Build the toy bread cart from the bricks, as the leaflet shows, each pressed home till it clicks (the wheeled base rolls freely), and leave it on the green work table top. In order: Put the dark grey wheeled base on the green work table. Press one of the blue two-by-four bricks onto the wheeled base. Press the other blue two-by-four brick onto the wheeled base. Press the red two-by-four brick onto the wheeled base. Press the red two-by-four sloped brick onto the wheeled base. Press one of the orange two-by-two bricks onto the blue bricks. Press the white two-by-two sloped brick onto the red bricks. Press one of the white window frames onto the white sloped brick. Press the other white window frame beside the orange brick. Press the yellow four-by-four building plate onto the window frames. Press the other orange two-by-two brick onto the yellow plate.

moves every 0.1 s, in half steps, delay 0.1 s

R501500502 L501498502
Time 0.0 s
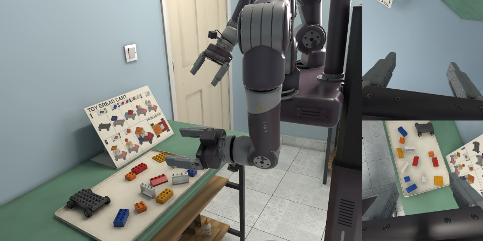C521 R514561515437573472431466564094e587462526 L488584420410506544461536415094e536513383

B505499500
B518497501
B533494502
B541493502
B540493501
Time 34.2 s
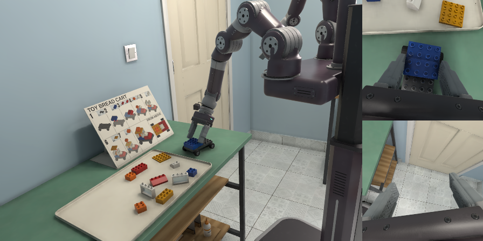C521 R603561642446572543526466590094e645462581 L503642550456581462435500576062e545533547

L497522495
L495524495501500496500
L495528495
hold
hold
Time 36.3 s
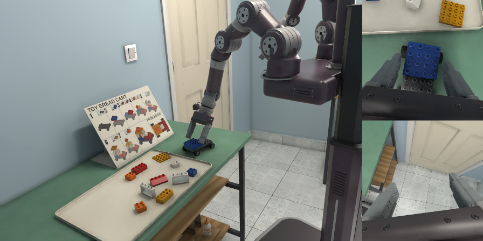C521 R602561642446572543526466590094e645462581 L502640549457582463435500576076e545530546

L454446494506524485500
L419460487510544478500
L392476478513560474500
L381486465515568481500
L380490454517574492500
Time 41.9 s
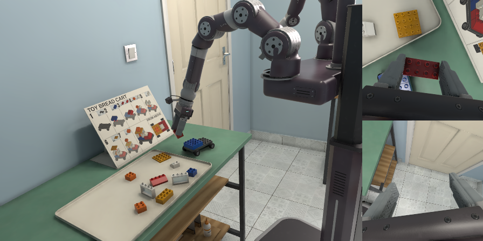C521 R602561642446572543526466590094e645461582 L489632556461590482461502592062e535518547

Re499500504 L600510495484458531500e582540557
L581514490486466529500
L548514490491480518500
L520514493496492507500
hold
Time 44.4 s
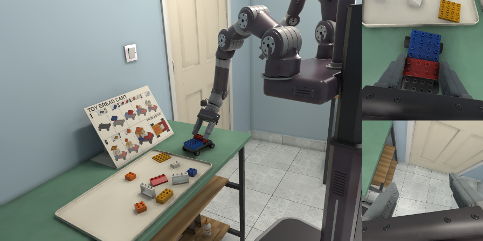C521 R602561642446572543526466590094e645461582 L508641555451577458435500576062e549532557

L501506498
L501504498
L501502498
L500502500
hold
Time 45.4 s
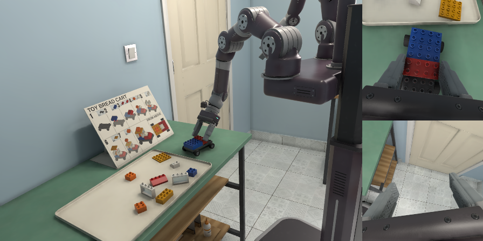C521 R602561642446572543526466590094e645461582 L509642555451576458435500576062e549534557

L499512498502500499500
L497518495
L495524495503500497500
L495524495
L495528495505500497500
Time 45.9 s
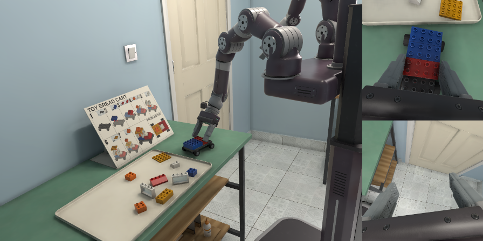C521 R603561642446572543526466590094e645461582 L508643555451577458435500576062e548535557

hold
hold
hold
hold
hold
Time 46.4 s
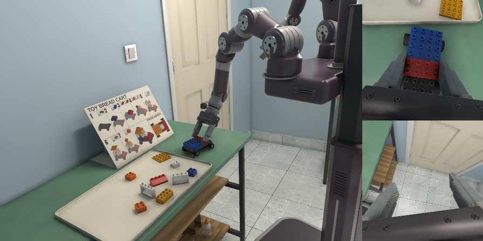C521 R603561642446572543526466590094e645461582 L508644555451577459435500576062e548535557

hold
L499514496501500498500
L501504498501500498514
L499502498
L499500498500500500500
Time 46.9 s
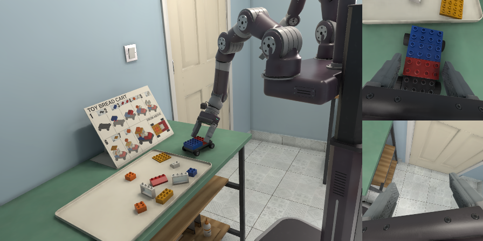C521 R602561642446573543526466590094e645461582 L508644555452577458435500576076e548535557

hold
hold
hold
L501496498
L501482498
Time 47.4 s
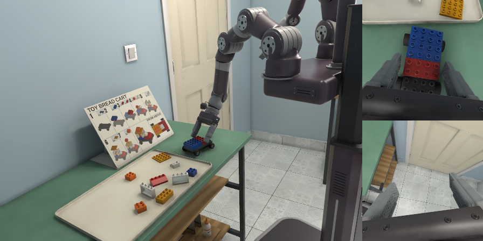C521 R602561642446572543526466590094e645461582 L508644555451577458435500576076e548535557

L497466497501502498500
L479454494502510492500
L455450488502520484500
L423460480505534474500
L397476469509548467500
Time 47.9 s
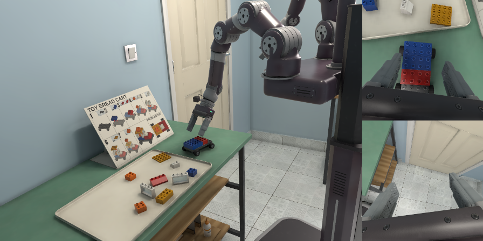C521 R603561642446572543526466590094e645461582 L499633553455584468448505585076e540521550

L390486453511558468500
L395490442511564474500
L403492427513566481500
L413494415516568488500
L428498405514570495500
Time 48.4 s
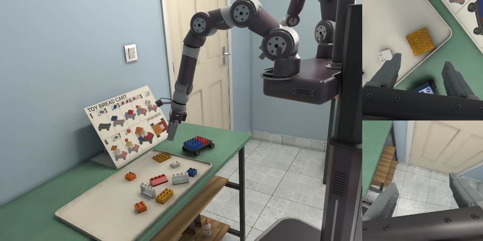C521 R602561642446572543526466590094e645461582 L471631536467595502507501600076e517513523

L442500396514570502500
L461504387514568508500
L477506382513564512500e504540375
Re500502500 L494508381514562518500e508542382
L510512383513560522500
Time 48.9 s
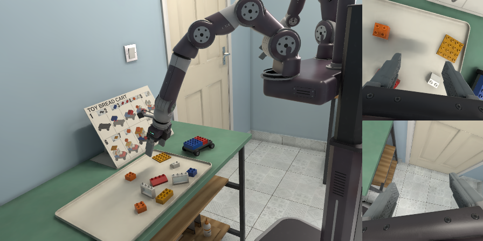C521 R602561642446572543526466590094e645461582 L462632505472590534566492575076e515522489

L520514392510554523500
L528518408509544521500
L522518440507528514500
L512512470502512507500
L506506491499504504500
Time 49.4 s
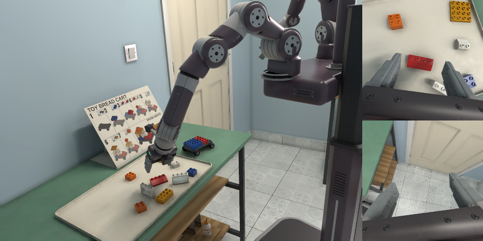C521 R602561641446572543526466590094e645461582 L467637485473582551588499548076e519533470

hold
hold
hold
hold
hold
hold
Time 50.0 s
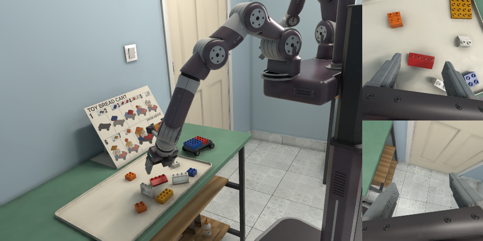C521 R602561642446572543526466590094e645461582 L467637485473582551588500547076e519533470

L501496502
hold
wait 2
L500510506
L496522514
L494536517
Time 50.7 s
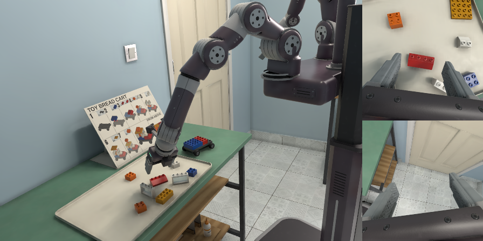C521 R602561642446572543526466590094e645461582 L466639486473582551588500547076e519535471

L494544517500502500500
L497544512
L499536504
L502524501
L502512501500498500460
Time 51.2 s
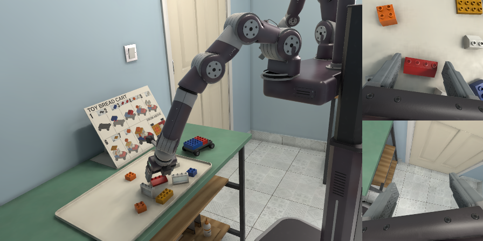C521 R602561642446572543526466590094e645461582 L465650489474582551589499546076e517546472

L502502501500498500460
L502498501499500502460
L502498499499500502490
L502498499500500500490
L502498501500500500490
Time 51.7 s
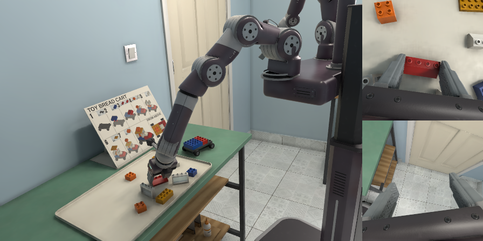C521 R602561642446572543526466590094e645461582 L465651489473582551588499547062e517546472

L502496501
L502482501
L501464504500498500500
L494450521499492496500
L486444544499484489500
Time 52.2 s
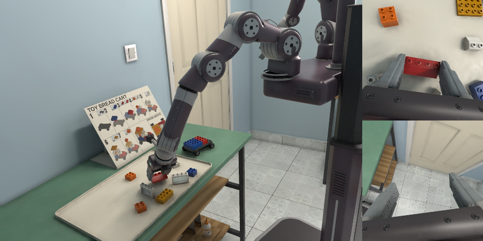C521 R602561642446572543526465590094e645461582 L464644491472582550587499550062e517539474

L480454577498470483500
L477468604497458479500
L486476616495450478500
L498478619495448480500
L514480619495444480500
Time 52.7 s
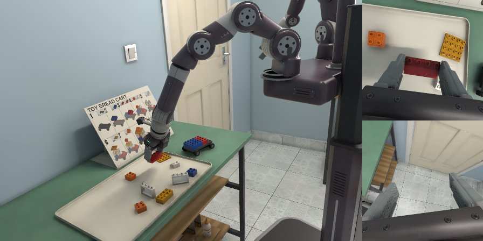C521 R602561642446572543526465590094e645461582 L460636518472589535559488580062e513526496

L529482617492442481500
L547484612489442487500
L562488603488440491500
L577492593489438495500
L590494581488438499500
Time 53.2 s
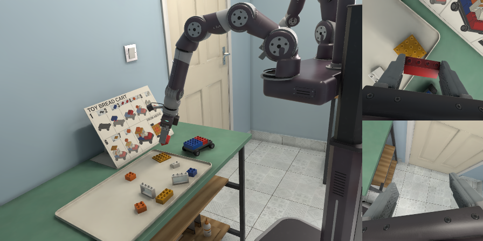C521 R602561642446572543526466590094e645461582 L473633547470595508505493600062e517515528

L605496567484438504500e566492612
L613498550483440510500e578502603
L619502535485442519500e589514594
L620506523486446523500
L607512511487454526500
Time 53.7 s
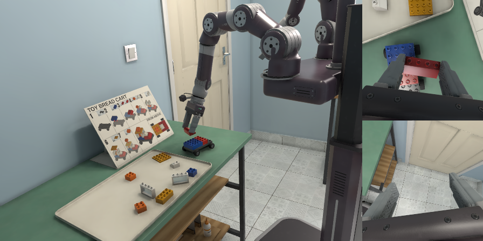C521 R602561642446572543526466590094e645461582 L503633560461589476450502587062e539516555

L584518501488464522500
L550518497495478513500
L519514497498490506500
L503508497
hold
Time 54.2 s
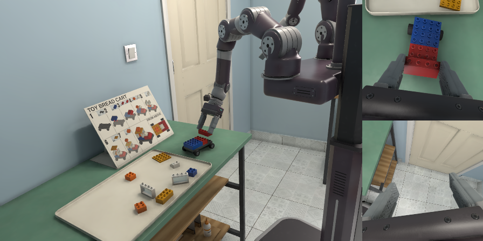C521 R602561642446572543526466590094e645461582 L515636560457582463435500576062e550523562

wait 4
L501500498
L499500498
hold
hold
hold
L501506496
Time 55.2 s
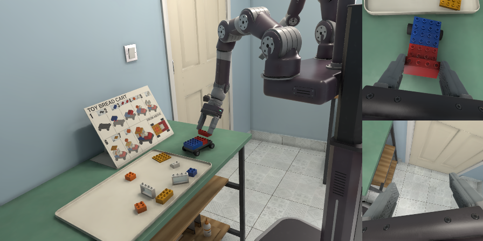C521 R602561642446572543526466590094e645461582 L515637560457582463435500576062e550523562

L501512496
L499512498
L498510499
L501508498
L501508496
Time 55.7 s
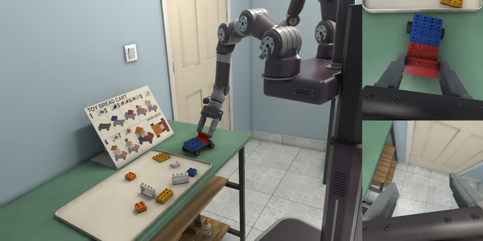C521 R602561642446572543526466590094e645461582 L515640560457582463435500576062e550527562

L501510496
L499508498
L499506498
L499506498
L501506498
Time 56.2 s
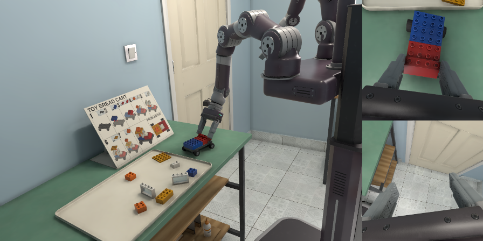C521 R602561642446572543526466590094e645461582 L515642560457582463435500576062e549529563

hold
L500500500
L498500499
L501502498
L501502496
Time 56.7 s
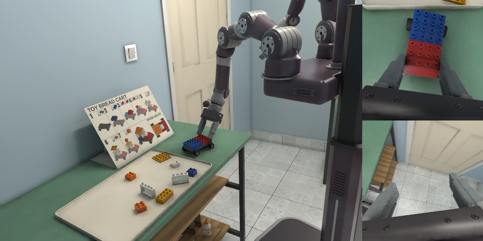C521 R602561642446572543526466590094e645461582 L515643560457582463435500576062e549530563

L501502496
L499504498
L499506498
L499510498502500499500
L499516496
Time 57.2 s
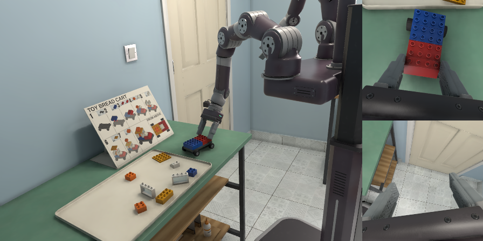C521 R603561642446572543526466590094e645461582 L515643560457582463435500576062e549530563

L497522495
L495526495503500497500
L496526493
hold
hold
